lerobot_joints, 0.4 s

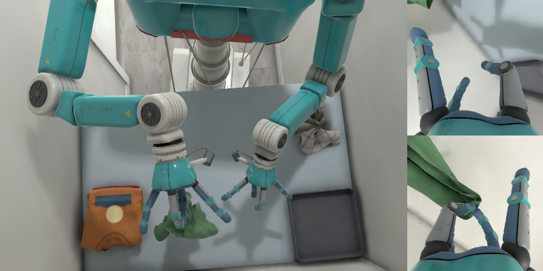R joints 73 27 -44 107 13 -83 67, 587 -27 1301, 94 23 -25, 27 -8 96, 0, tips 0 -8 120, 84 0 118, 0 4 117, -75 0 122. L joints 24 15 -29 108 -4 -78 46, 548 158 987, 78 -2 -62, -62 -14 -78, 34, tips 0 24 123, 92 0 112, 0 -24 123, -96 0 109. Torso joints 553. Base. Camera 499 6 1932, -13 -1 -99, -7 100 0
{"right_j1.pos": 72.5, "right_j2.pos": 26.8, "right_j3.pos": -44.2, "right_j4.pos": 106.7, "right_j5.pos": 13.5, "right_j6.pos": -82.7, "right_j7.pos": 67.0, "right_grip.pos": 0, "right_thumb_x.pos": 0.0, "right_thumb_y.pos": -7.8, "right_thumb_z.pos": 119.8, "right_index_x.pos": 84.1, "right_index_y.pos": 0.0, "right_index_z.pos": 118.2, "right_middle_x.pos": 0.0, "right_middle_y.pos": 3.7, "right_middle_z.pos": 117.1, "right_ring_x.pos": -75.1, "right_ring_y.pos": 0.0, "right_ring_z.pos": 121.9, "left_j1.pos": 24.3, "left_j2.pos": 15.0, "left_j3.pos": -28.5, "left_j4.pos": 108.1, "left_j5.pos": -4.5, "left_j6.pos": -77.8, "left_j7.pos": 46.3, "left_grip.pos": 27, "left_thumb_x.pos": 0.0, "left_thumb_y.pos": 23.9, "left_thumb_z.pos": 123.2, "left_index_x.pos": 92.0, "left_index_y.pos": 0.0, "left_index_z.pos": 112.2, "left_middle_x.pos": 0.0, "left_middle_y.pos": -23.9, "left_middle_z.pos": 123.0, "left_ring_x.pos": -95.9, "left_ring_y.pos": 0.0, "left_ring_z.pos": 108.9, "t1.pos": 553.2, "forward.pos": 0.0, "left.pos": 0.0, "turn_left.pos": 0.0}

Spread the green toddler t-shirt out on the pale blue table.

{"right_j1.pos": 72.6, "right_j2.pos": 26.8, "right_j3.pos": -44.2, "right_j4.pos": 106.7, "right_j5.pos": 13.5, "right_j6.pos": -82.7, "right_j7.pos": 67.0, "right_grip.pos": 0, "right_thumb_x.pos": 0.0, "right_thumb_y.pos": 17.0, "right_thumb_z.pos": 98.6, "right_index_x.pos": 85.0, "right_index_y.pos": 0.0, "right_index_z.pos": 117.9, "right_middle_x.pos": 0.0, "right_middle_y.pos": -25.8, "right_middle_z.pos": 86.1, "right_ring_x.pos": -75.2, "right_ring_y.pos": 0.0, "right_ring_z.pos": 121.8, "left_j1.pos": 24.3, "left_j2.pos": 15.0, "left_j3.pos": -28.5, "left_j4.pos": 108.1, "left_j5.pos": -4.5, "left_j6.pos": -77.8, "left_j7.pos": 46.3, "left_grip.pos": 27, "left_thumb_x.pos": 0.0, "left_thumb_y.pos": 23.9, "left_thumb_z.pos": 123.2, "left_index_x.pos": 95.9, "left_index_y.pos": 0.0, "left_index_z.pos": 108.3, "left_middle_x.pos": 0.0, "left_middle_y.pos": -24.0, "left_middle_z.pos": 123.0, "left_ring_x.pos": -96.3, "left_ring_y.pos": 0.0, "left_ring_z.pos": 108.8, "t1.pos": 553.2, "forward.pos": 0.0, "left.pos": 0.0, "turn_left.pos": 0.0}
